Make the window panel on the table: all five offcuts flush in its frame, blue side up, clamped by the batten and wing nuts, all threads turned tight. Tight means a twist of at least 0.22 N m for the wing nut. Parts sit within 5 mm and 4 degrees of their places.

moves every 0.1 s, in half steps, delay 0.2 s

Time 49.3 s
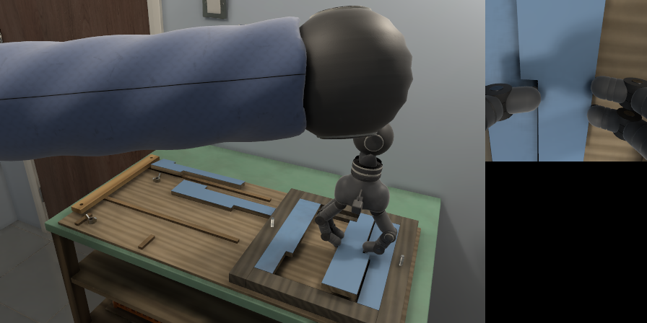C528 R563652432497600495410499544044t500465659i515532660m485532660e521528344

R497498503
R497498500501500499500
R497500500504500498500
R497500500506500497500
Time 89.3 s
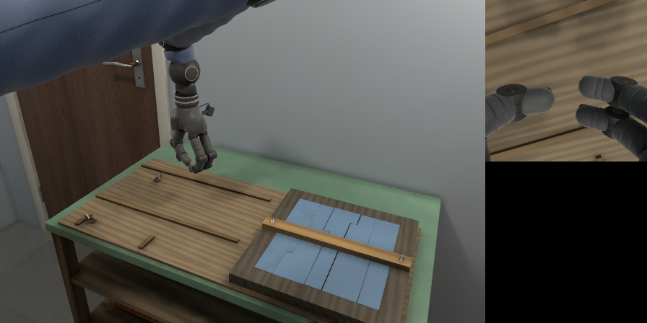C528 R465638498503600497571495430020t500478659i515520660m485521660e501506410

R409522560500476500500
R422542551500484500500
R454554531
R481554512503498500500
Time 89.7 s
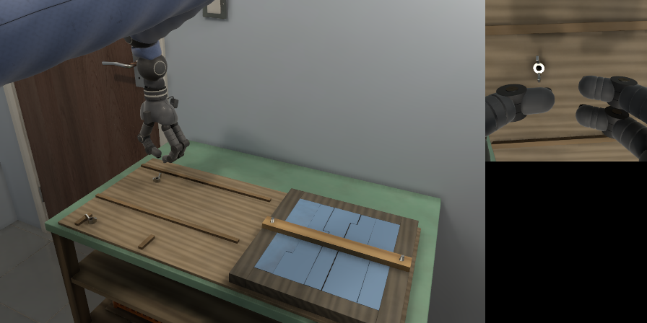C528 R443640513504600497586495450020t500478659i515520660m485521660e489507430

R496532502
hold
hold
R497498500
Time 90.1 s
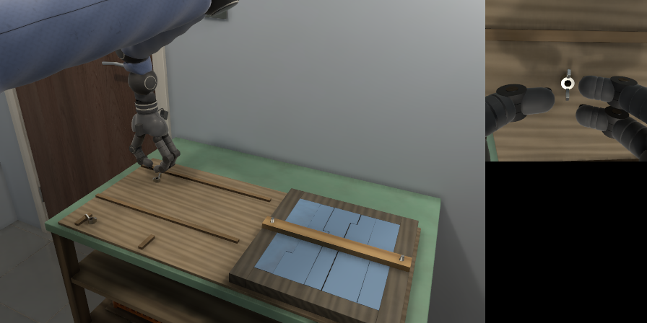C528 R437651517504600498588495453020t500478659i515520660m485521660e485515437

hold
hold
R499498499
R500498497
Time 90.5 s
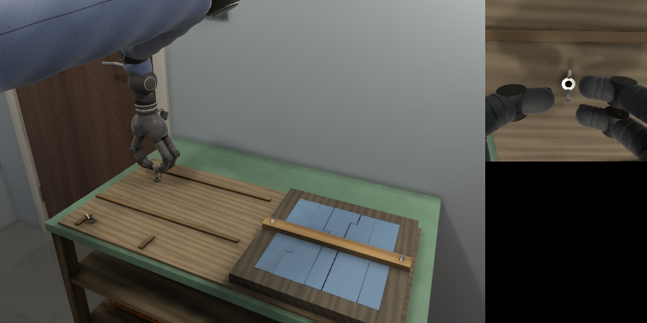C528 R437651517504600498588495453020t500478659i515520660m485521660e485515437

hold
hold
hold
R497516500
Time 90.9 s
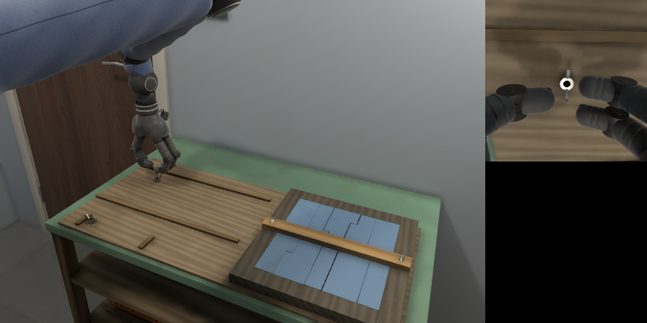C528 R437651517504600498588495452020t500478659i515520660m485521660e485515437

R497534500
R497538500
R497532500
R497522500500500500500
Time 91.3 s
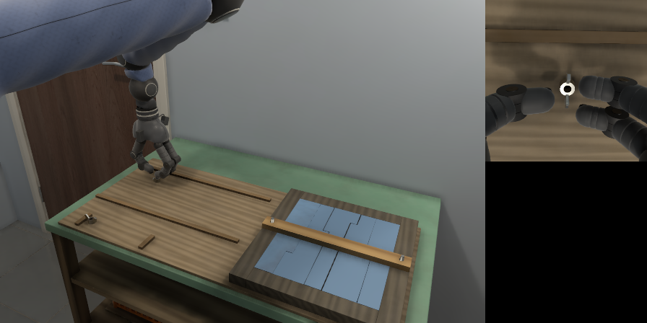C528 R437656517504600498588495452020t500478659i515520660m485521660e485517438

R497516500
hold
hold
R499500499
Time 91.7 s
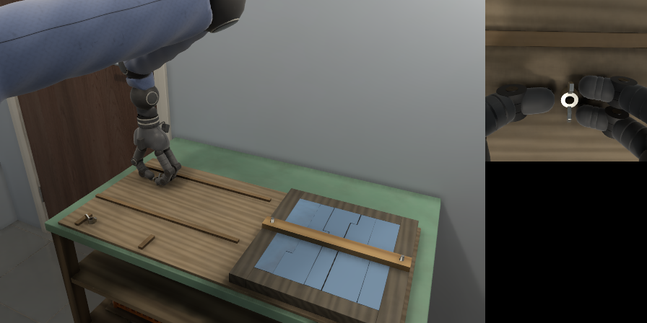C528 R437661517504600498588495453020t500478658i515520660m485521660e485522439

hold
Rt500504500i500496500m500496500
Rt500505500m500495500
Ri500496500m500495500
Rt500503500i500496500m500495500
Rt500503501i500496501m500495500
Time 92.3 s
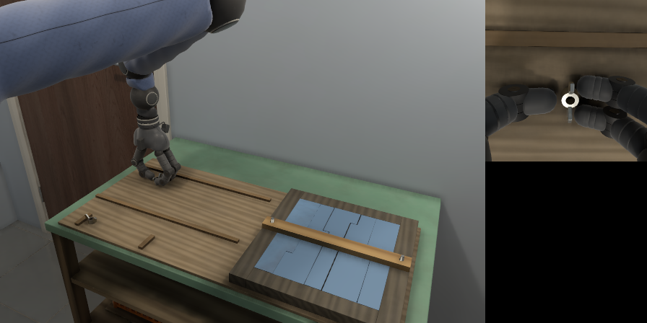C528 R437661517504600498588495453014t500481658i515518660m485518660e485522439

Ri500496501m500495500
Rt500498500i500499500m500499500
Rt500500499i500499499m500499499
Rt500502498i500498498m500498498
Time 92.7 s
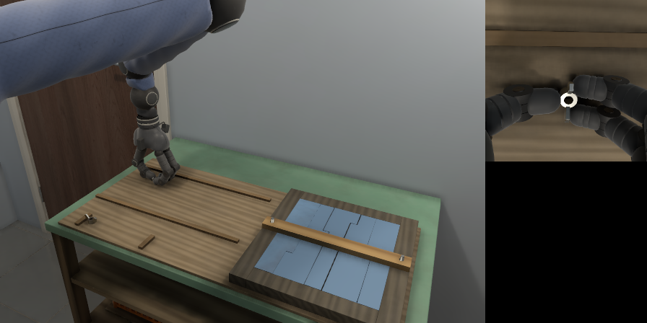C528 R437661517504600498588495453008t500483659i515514661m485513660e485522439

Rt500504498i500497498m500497498
hold
Rt500504499i500497499m500497499
hold
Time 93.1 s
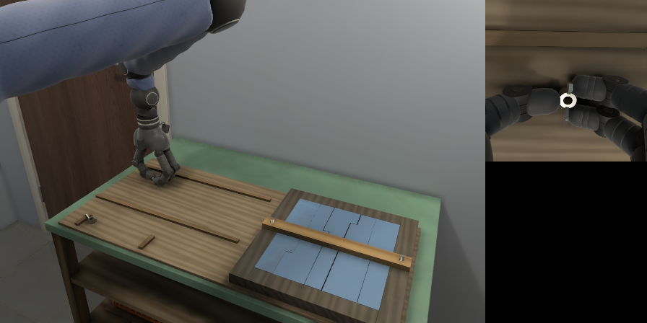C528 R437661517504600498588495453007t500483657i515513660m485512660e485522439

hold
R497476500t500504499i500496499m500496499e499486499
R499452499i500496498e498466493
R499426499
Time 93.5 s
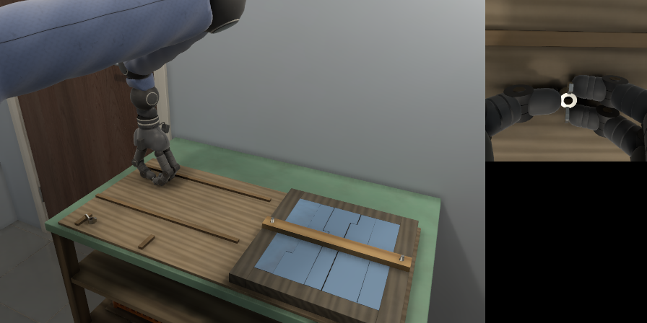C528 R437661517504600498588495453006t500484658i515513660m485512660e485522439

R504412496
R530418479
R558440459
R578466447
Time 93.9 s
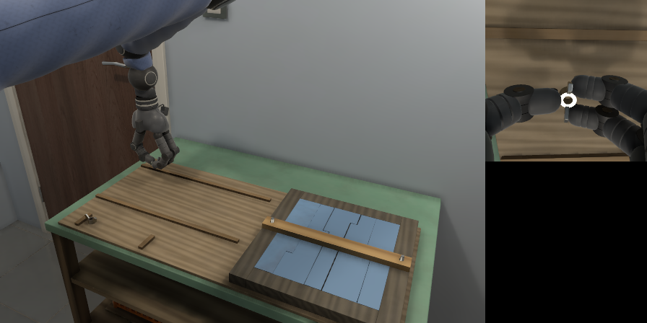C528 R439645516504600498588495453006t500484658i515513660m485512660e486512436

R584488442
R586498441e544492426
R589500441
R586498441
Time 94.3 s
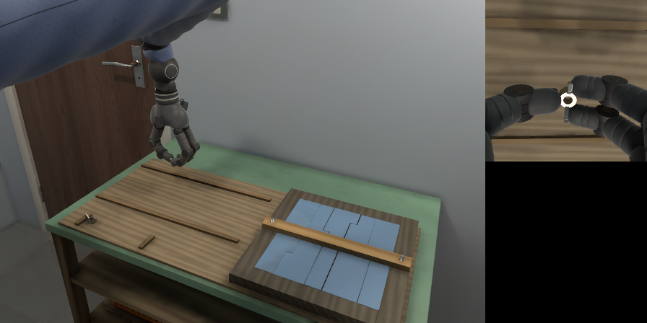C528 R456639504504600498588496453006t500484658i515513660m485512660e495506420

R587498439
R589496438
R590496439e530496424
R589498441e526496428
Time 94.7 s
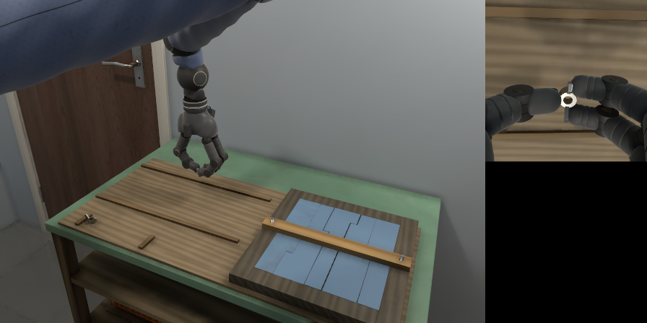C528 R476639491504600498588496453006t500484658i515513660m485512660e504504403

R587498439
R587496439
R587496439500500497500
R587498439
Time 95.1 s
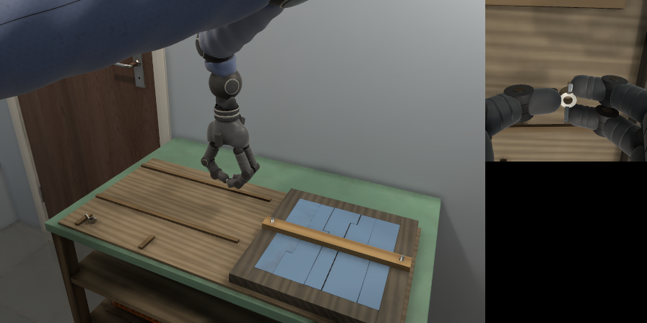C528 R496639477504600498588495453006t500484658i515513660m485512660e511503385

R586498441
R589496441e520530429
R589496441e519534430
R587498439e512522437
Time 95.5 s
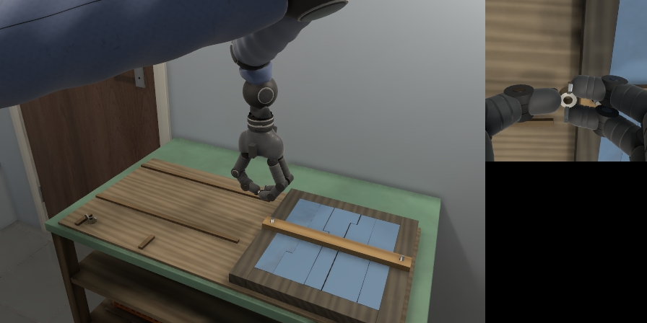C528 R516639464505600498588495453006t500484658i515513660m485512660e515505369

R587498439e507510446
R587496439
R587496439500498497500
R587496439
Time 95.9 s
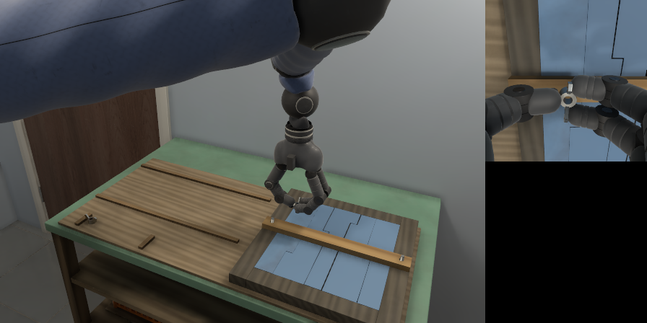C528 R536639450505600498588495453006t500484658i515513660m485512660e517509354

R589496441
R589496441e500506470
R586496441e501506479
R586494441e502512480
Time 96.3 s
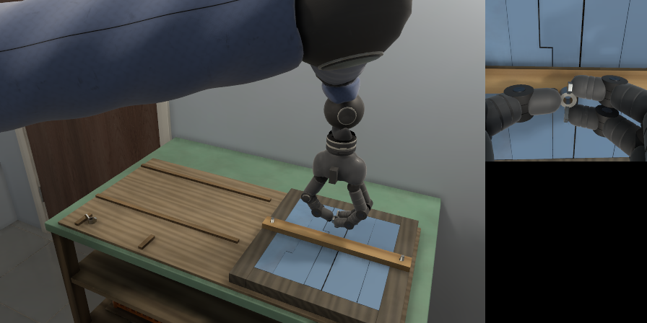C528 R556639437505600498588495453006t500484658i515513660m485512660e518511344

R586498441e502514486
R582500445e503514491
R571502451e503514497
R548512466
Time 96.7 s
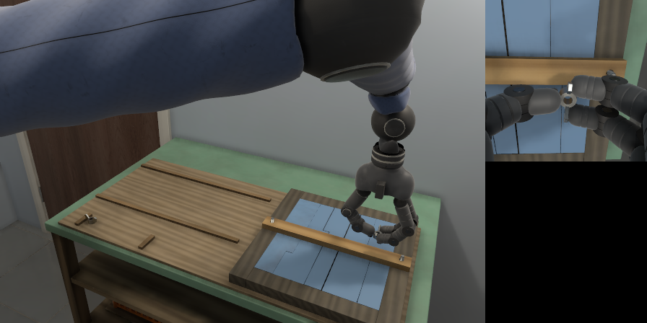C528 R576639424505600498588495453006t500484658i515513660m485512660e518512338

R526518481
R507510493
R499500499
hold
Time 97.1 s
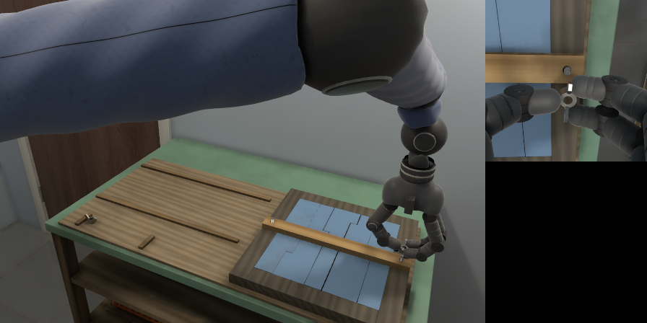C528 R586643417505600498588495453006t500484658i515513660m485512660e519514337

hold
hold
R497498500
R496498502
R496496502
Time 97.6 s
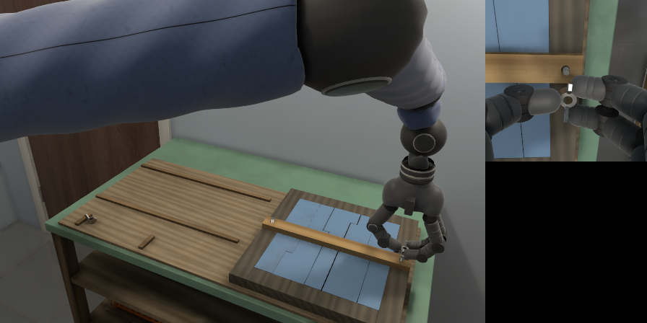C528 R586643417506600498588494453006t500484658i515513660m485512660e519514337

hold
hold
hold
R503504511503500506500
R508512521503500511500e504510551
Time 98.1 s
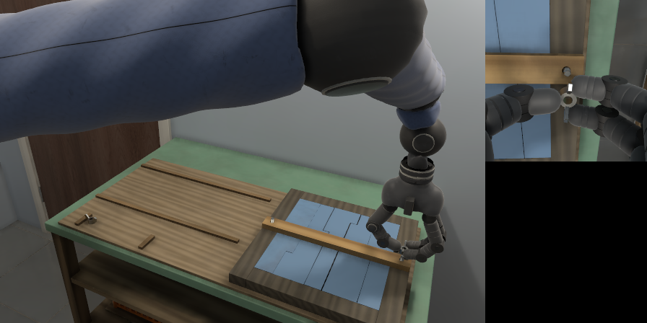C528 R585643417506600498588494453006t500484658i515513660m485512660e519515337

R508516518502500510500t500505497i500497499m500496497e503506552
R503512511e502510532
R500508500e503516514
Re502508510
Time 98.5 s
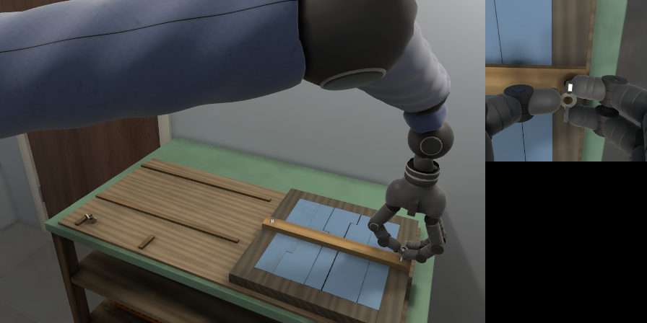C528 R587646421500600500589500454006t500484658i515513660m485512660e519515344

hold
hold
hold
hold
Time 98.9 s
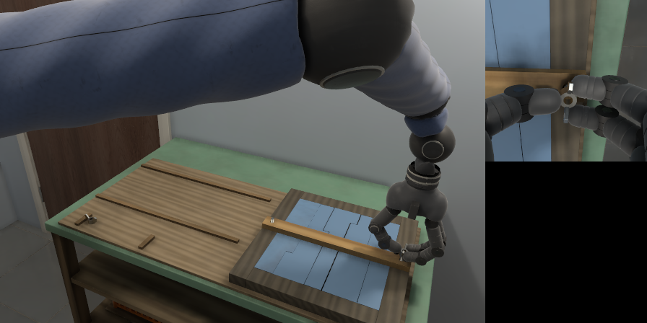C528 R587647421500600500589500453006t500484658i515513660m485512659e519515345

R497494500
hold
hold
hold
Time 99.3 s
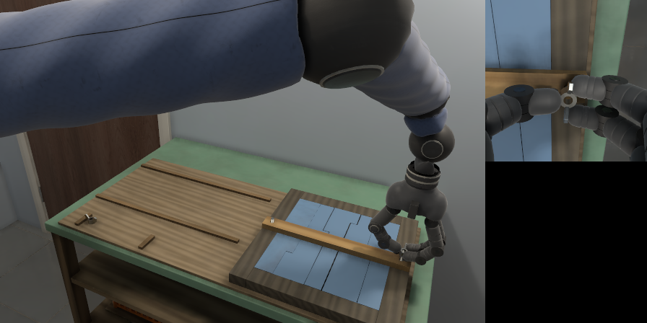C528 R587647421500600500589500454006t500484658i515513660m485512659e519515345

R497498500501502501500
R497502500
R499504499500500500500i500496498m500497499
R497504500
hold
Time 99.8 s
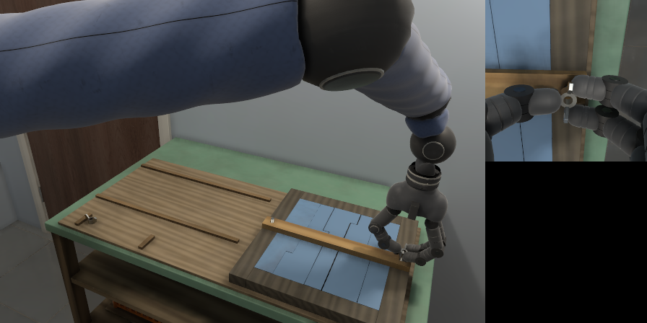C528 R587648421499600500588501453006t500484658i515513660m485512659e519516345

hold
hold
R496498499
R497502500
R497502500
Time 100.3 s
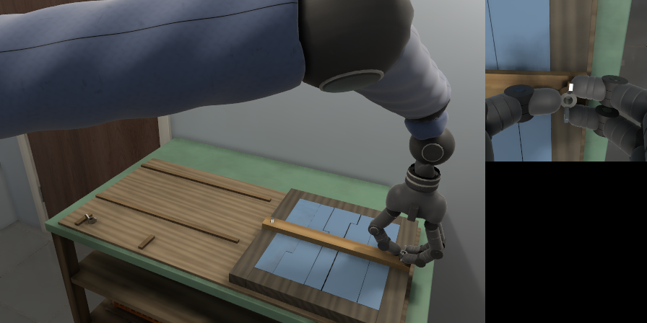C528 R587649421499600500588501453006t500484658i515513660m485512660e519516345

R497500500500504500500
R497498500500524500500
R497498500500546500500e508546494
R499496501500572500500
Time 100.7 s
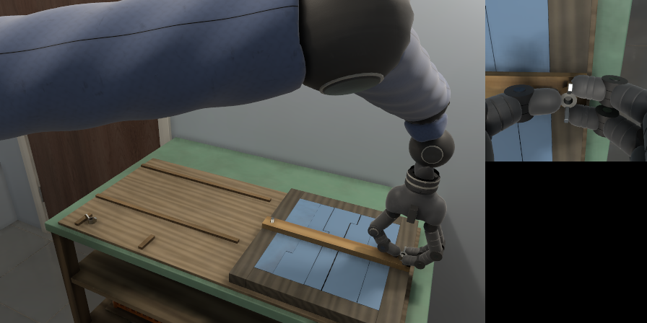C528 R587650421499600500587501450006t500484658i515513660m485512660e519517345

R500498500500590500500
R499498501500590500500
R499496499500574500500t500503499i500498499
R499496499500542500500t500501500i500499500m500499500
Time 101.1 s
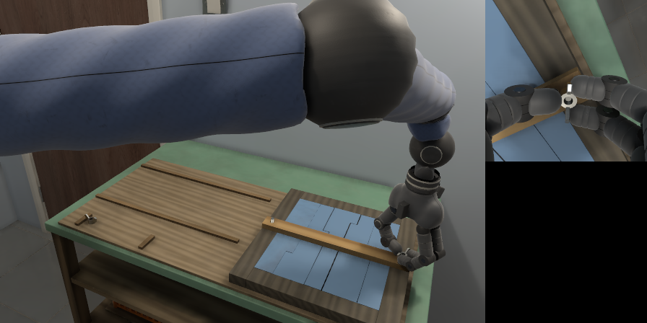C528 R587650421499600501546501411006t500484658i515513660m485513660e521524342

R497496500499516499500t500499500i500501500m500501500
R497496500t500498500i500502500m500502500
Rt500497500i500504500m500503500
Rt500496500i500505500m500504500
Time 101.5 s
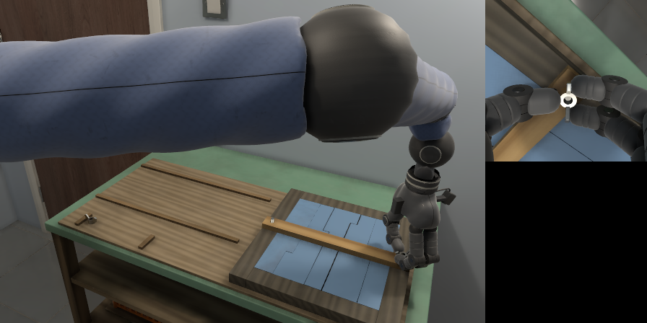C528 R588650421500600501520501402008t500483658i515513660m485514661e521527340

Rt500488501i500512500m500513500
Rt500482502i500519502m500520502
Rt500482509i500525515m500525514
Rt500483515i500520516m500520516
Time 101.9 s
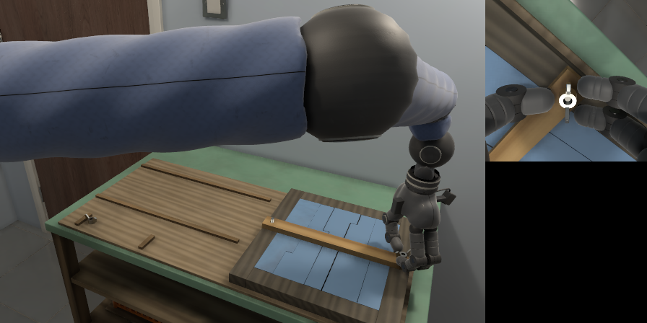C528 R588650421500600501520501402025t500475659i515522660m485522661e521527340

Rt500490513
hold
hold
hold
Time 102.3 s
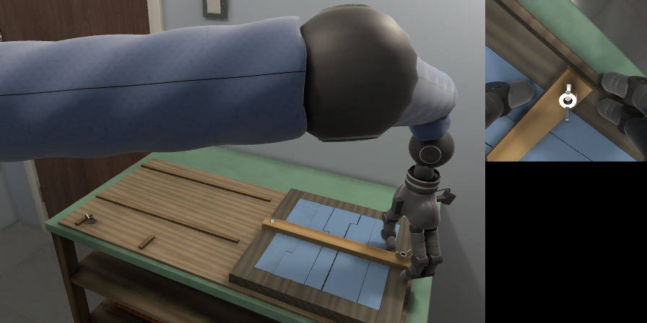C528 R588650421500600501520501402068t500455674i515545676m485546676e521527340

Rt500499500
Rt500498500
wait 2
R497494500
R497492500
R497490500
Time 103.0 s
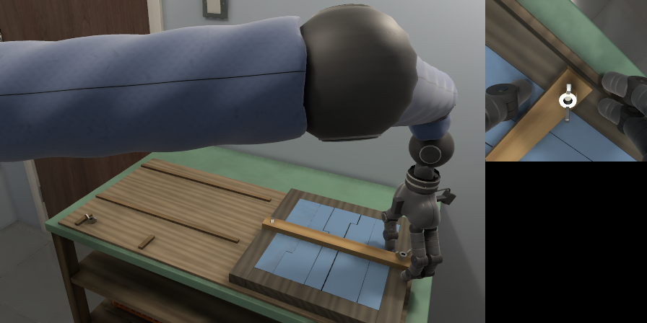C528 R588650421500600501521501402070t500453675i515545676m485546677e521527340

R497490500
R497490500
R497490497
R498488493
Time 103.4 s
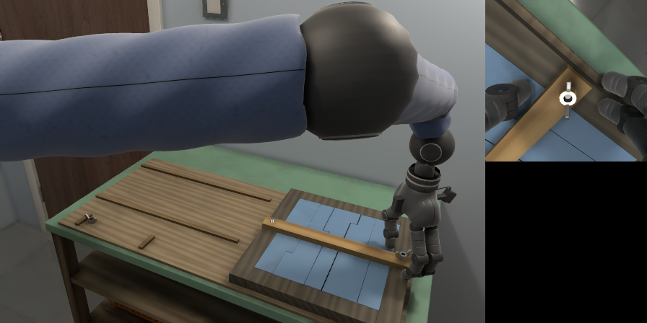C528 R588649421500600501521501402070t500453675i515545676m485546677e521526340

R500488492
R498490493
R498492493
R500490492
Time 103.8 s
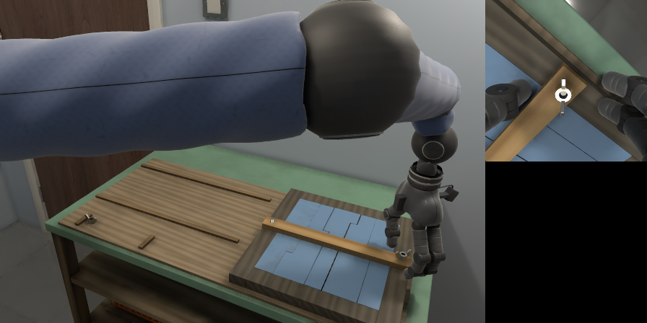C528 R588647420500600501521501402070t500453675i515545676m485546677e521526339

R500490492
R498490493
R498490493
R500490492
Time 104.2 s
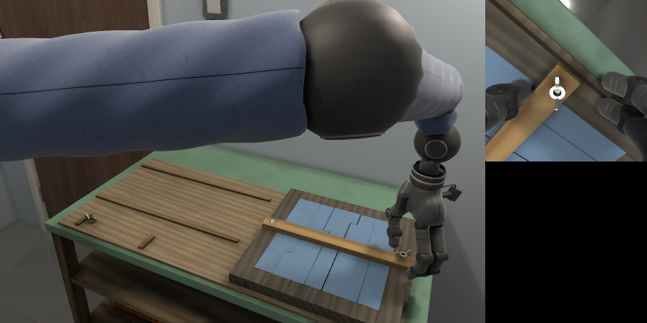C528 R588646418500600501521501402070t500453675i515545676m485546677e520525338

R498490490
R497490492
R498492493
R500494494
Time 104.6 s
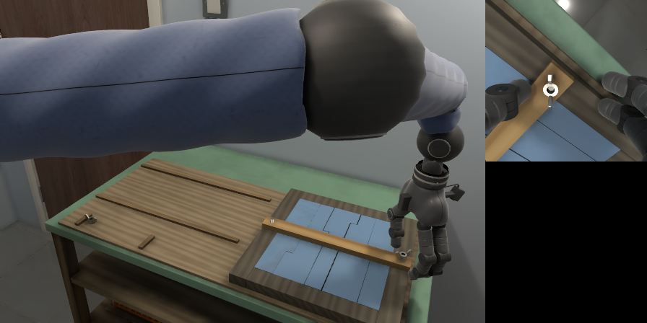C528 R589644416500600501520501402070t500453675i515545676m485546677e520525336

hold
hold
hold
R515496495499498499500
R532496489497498497500
